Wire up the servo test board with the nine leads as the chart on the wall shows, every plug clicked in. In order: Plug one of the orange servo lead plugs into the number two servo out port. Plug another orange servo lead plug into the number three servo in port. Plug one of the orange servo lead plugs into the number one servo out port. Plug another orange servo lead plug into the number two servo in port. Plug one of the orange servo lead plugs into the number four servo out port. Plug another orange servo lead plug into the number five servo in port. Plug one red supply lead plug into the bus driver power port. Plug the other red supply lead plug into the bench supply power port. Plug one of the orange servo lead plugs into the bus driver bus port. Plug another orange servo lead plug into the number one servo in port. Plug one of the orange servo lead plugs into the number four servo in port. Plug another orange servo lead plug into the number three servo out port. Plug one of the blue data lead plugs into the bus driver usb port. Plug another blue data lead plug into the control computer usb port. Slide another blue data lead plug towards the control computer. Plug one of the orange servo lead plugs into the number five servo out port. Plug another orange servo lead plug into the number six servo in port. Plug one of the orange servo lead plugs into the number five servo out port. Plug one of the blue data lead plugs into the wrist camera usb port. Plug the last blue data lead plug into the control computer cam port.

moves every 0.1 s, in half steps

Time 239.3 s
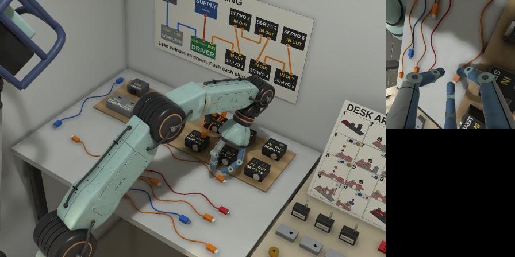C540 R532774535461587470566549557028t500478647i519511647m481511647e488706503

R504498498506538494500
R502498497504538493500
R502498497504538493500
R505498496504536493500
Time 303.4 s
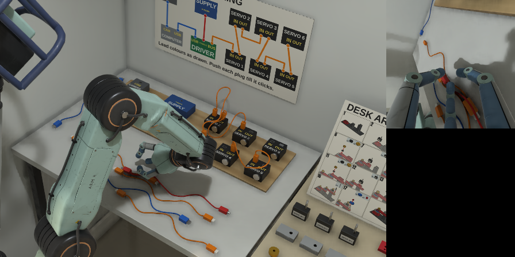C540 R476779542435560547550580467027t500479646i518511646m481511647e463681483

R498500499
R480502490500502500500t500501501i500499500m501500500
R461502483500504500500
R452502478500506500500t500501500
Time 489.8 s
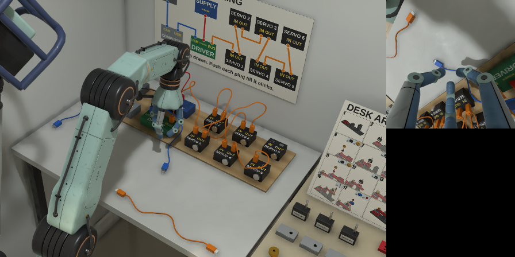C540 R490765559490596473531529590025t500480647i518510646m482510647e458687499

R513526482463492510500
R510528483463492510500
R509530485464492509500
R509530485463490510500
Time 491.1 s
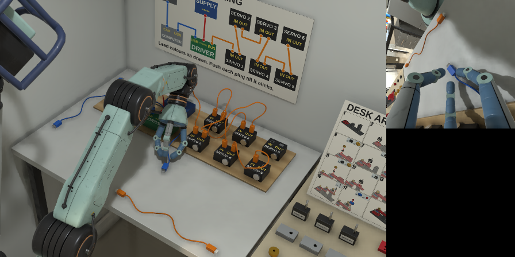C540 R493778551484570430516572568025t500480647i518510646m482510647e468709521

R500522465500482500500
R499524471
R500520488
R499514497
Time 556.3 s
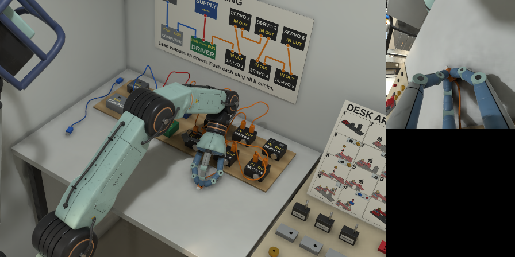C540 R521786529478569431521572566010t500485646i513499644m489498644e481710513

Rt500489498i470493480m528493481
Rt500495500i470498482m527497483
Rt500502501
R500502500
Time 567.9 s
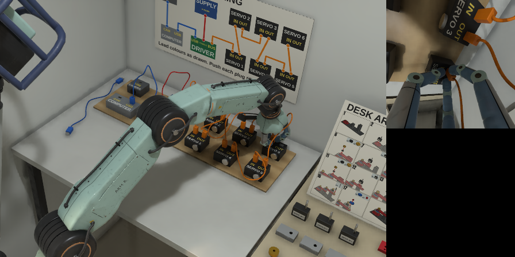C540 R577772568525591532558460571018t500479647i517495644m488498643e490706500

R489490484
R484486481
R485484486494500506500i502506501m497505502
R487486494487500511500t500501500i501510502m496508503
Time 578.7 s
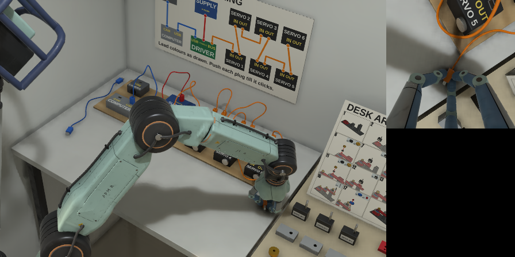C540 R566785509503596528599500490009t500484646i508507644m492507644e486692479

R500504500t500502499i499498499m501499499
Rt500499500i501501500m499501500
R500502500t500497500i503502500m497502500
Rt500494500i505502500m495502500
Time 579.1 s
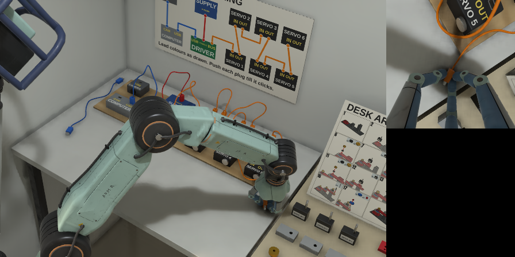C540 R566785509503596528599500490012t500483646i508509644m492509644e486692479

Rt500490501i513504502m488504502
R500498500t500490501i512504502
R500492500t500491501i509503502m489504503
R500486500t500498501i504501501m489503504
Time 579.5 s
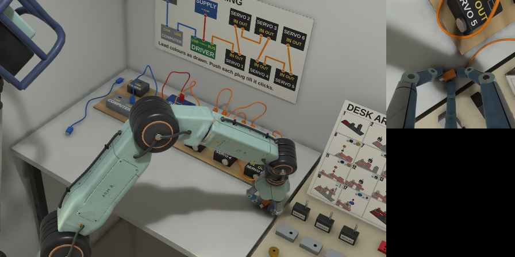C540 R566784509503596528599500490032t500472646i520513646m483511645e486692479

R500472500t500502500m491503503
R500462500t500504500m498501501
R502472501m502500500
Rm503499499
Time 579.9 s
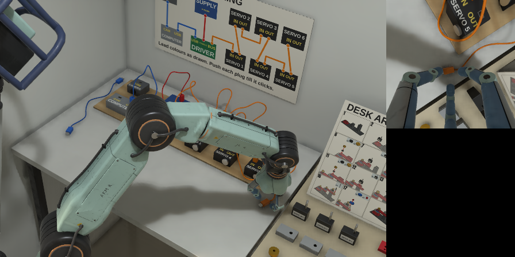C540 R566778509503596528599500490036t500475647i521513646m476514647e484690479

hold
hold
R500500500494486506500
R501500503489474510500t500505498i493496497m507496497
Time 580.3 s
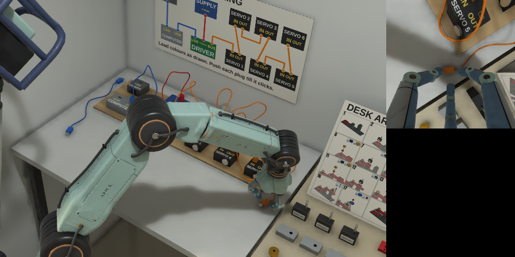C540 R566778509500597526600501494034t500475647i521513646m478513646e485691479

R504502505487470511500t500502500i498499500m502499500
R502502504485468512500t500507498i491495497m508495497
R502502504485468512500t500498501i502501501m498501501
R502502504487468511500t500498501m498501501
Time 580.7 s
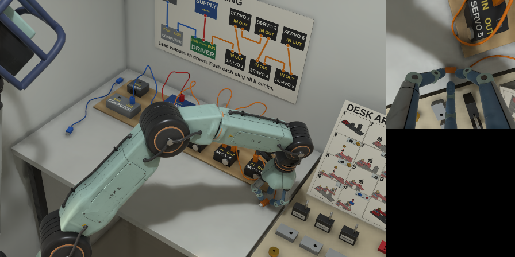C540 R566778509487598514598510516022t500480645i516509645m484509645e492698482

R501502505487468511500
R501502505485468512500i502501501
R501504505485470512500
R501504505487470511500
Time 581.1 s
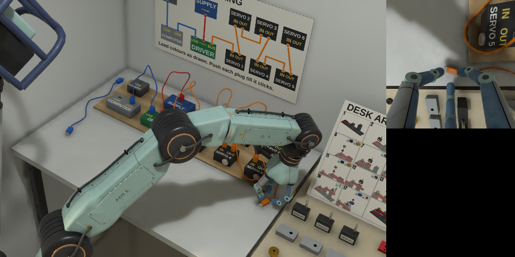C540 R567778510477597500590521537030t500477647i520511646m480511646e499706486

R501502505487470511500
R501502505485468509500
R502502504484468511500
R500502504485468512500
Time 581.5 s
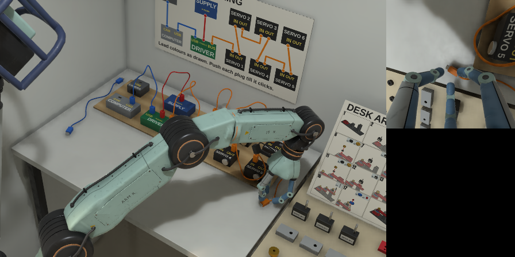C540 R567778510472594483577533554030t500477647i520512646m480511646e504715490

R500504504485468512500
R500504504487472511500
R501502503491484506500
hold
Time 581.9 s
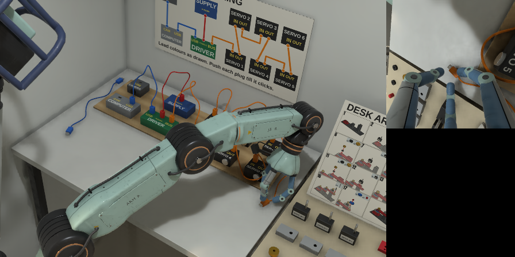C540 R567779511469590469563543564030t500477647i520512646m480511646e507723495

hold
R500500500500500500500
R500502500
R498512499
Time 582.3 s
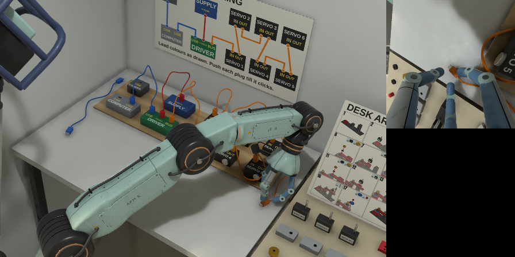C540 R567779511470590469563543564030t500477647i520512646m480511646e507723495

R499520497
R500522500
R500520500
R500514500
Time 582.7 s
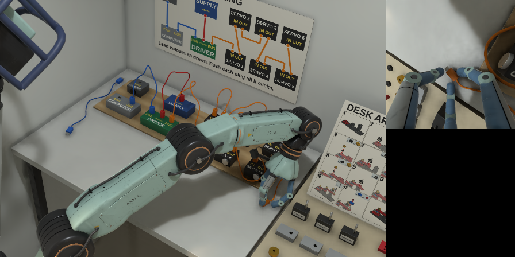C540 R567783511469590469563543564029t500477647i520511646m480511646e507723495

R500508500
hold
Ri501502501m500502501
hold
Rm499503502
Ri492497501m508497501
hold
Ri493498501m507499501
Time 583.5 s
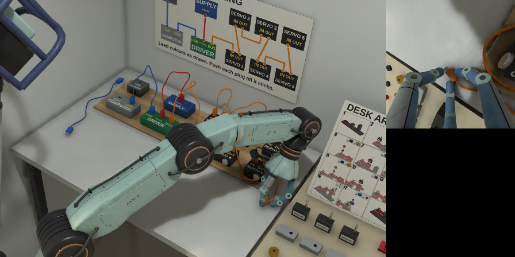C540 R567784511470590469563543565021t500477647i515507646m485507646e507723495

Ri500502502m501502502
Ri503504503m498504503
Ri504504503m496504503
hold
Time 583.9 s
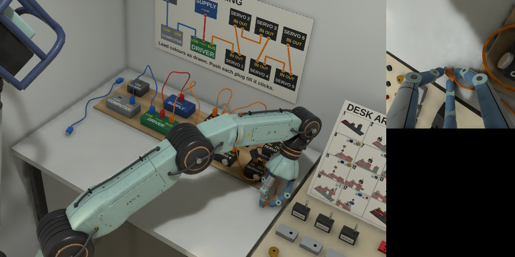C540 R567783511470590469563543565020t500477647i514507648m486507648e507723495

hold
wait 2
R502504501
R502502501499494502500
R501502503496482502500
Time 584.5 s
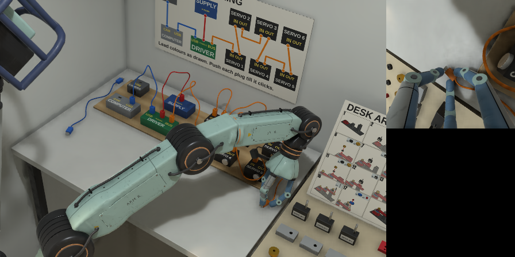C540 R567783511470590468561544566022t500477647i515507649m485507648e507723495

R502504504494472506500i501502501m500502501
R502506504490468508500i498500501m504500501
R501506503488468509500i496499500m506499500
R499506502485466509500i496500500m506500500
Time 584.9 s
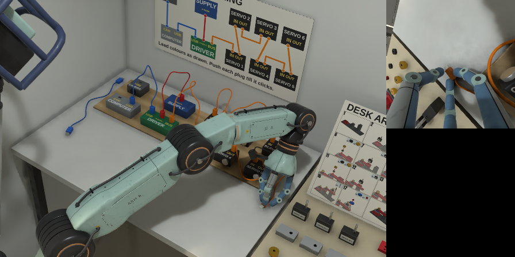C540 R567783511474585455541552575020t500477647i514506649m487506649e507727499

R497506501483464508500m504501500
R497506501481466507500
R497506501480466506500
R497506501480468506500
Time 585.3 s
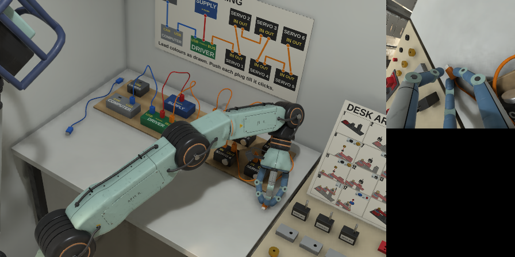C540 R567783511484577438519564574019t500477647i514505649m487505650e504729504

R497506501479470504500
R497506501479474504500
R497506501482478503500
R498504499487486502500
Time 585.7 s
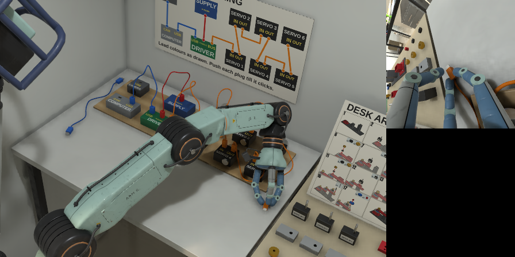C540 R567784511494567426505574567019t500477647i514505649m487505650e501728508

hold
hold
R499506497t500505500i493499497m508498497
R499510495
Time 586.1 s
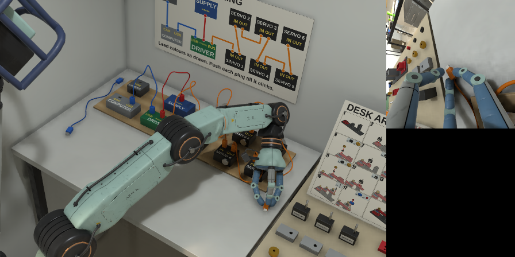C540 R567784510494567426505575566016t500479647i514505649m488504649e501727508

R500512496t500505500
R502514497t500505500i494501498
R501514498t500505500
R499514497t500505500
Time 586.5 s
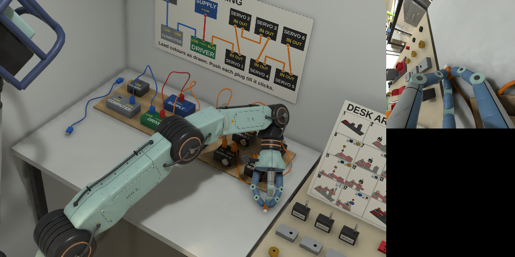C540 R567785510495566425505575566011t500485647i514500647m488499648e501728508

R499514497t500505500i494505499
Rt500501499i494505499m508504498
Rt500511494i481498491m521496489
Rt500521487i469491480m533490477
Rt500527482i462487470m539486467
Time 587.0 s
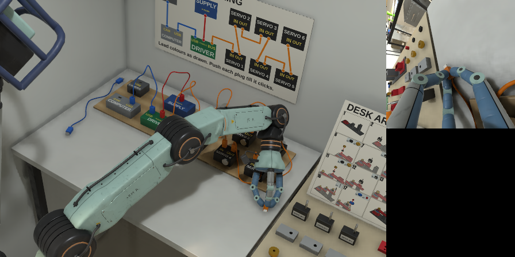C540 R567785510495566425505575566008t500488646i513499646m489498647e501728508

R501512498
Rt500525484
hold
Rt500507495
Rt500488500
Rt500489498m538488468
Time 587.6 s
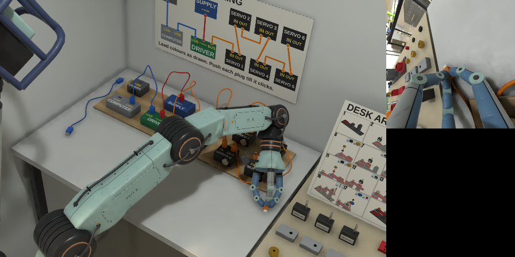C540 R567786510495566425505575566011t500485645i513496645m490495646e501728508

Rt500489498i463491472m538491469
Rt500495499i463495474m538495472
Rt500502500m538497472
hold
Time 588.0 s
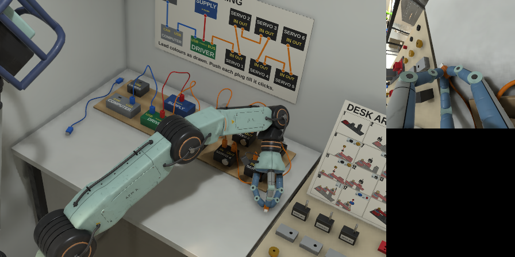C540 R567786510495568427505573568019t500476643i513493644m490491645e501727508

hold
hold
Rt500510502
hold
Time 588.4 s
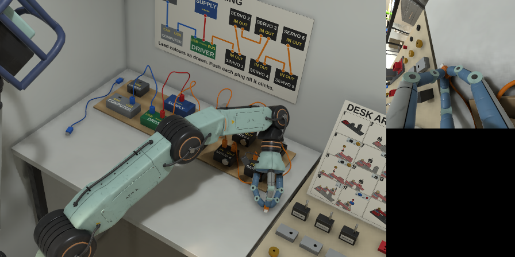C540 R567786510495568427505573568017t500480644i513493645m490491645e501727508

hold
Rt500506500i462494473m538494471
Rt500505498i476500488m525500487
Rt500516492i476499488m524498487
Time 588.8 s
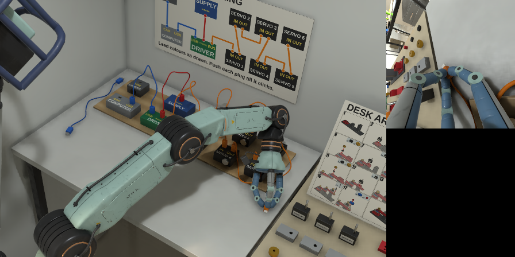C540 R567786510495567426505574567013t500483647i513495646m490494646e501727508

Rt500525485i465492476m535492474
Rt500527483i461489469m539488467
hold
Rt500523485m539488466
Rt500522486i461489468
Rt500521487
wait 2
Rt500491500i461489469m540488465
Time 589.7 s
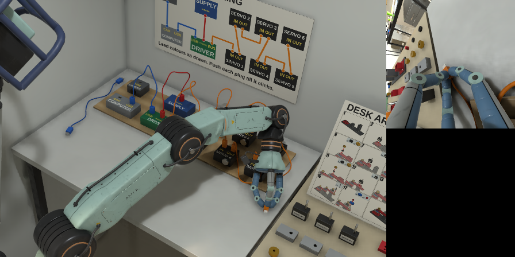C540 R567786510494567426505575566009t500488644i513496646m490495646e501728508

Rt500488499
Rt500489498
Rt500491499i462494471m539493468
Rt500498500i461496472m539496470
